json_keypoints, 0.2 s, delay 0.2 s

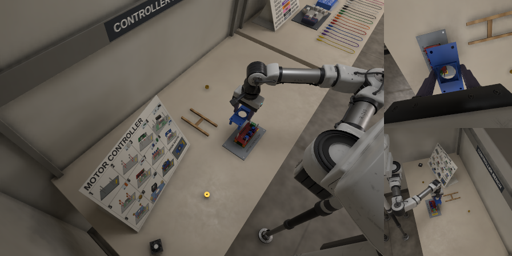R 586 -142 158, 0 -1 -100, 98 19 0, 57. Base. Camera 291 412 900, 42 -38 -83, -64 -77 2
{"arm": {"points": [585.6, -140.5, 278.4, 548.4, -149.0, 158.3, 623.8, -134.1, 158.5]}, "base": [0.0, 0.0, 0.000]}

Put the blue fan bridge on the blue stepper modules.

{"arm": {"points": [542.7, -154.0, 254.9, 509.5, -161.2, 135.1, 575.2, -148.2, 134.8]}, "base": [0.1, 0.1, 0.000]}
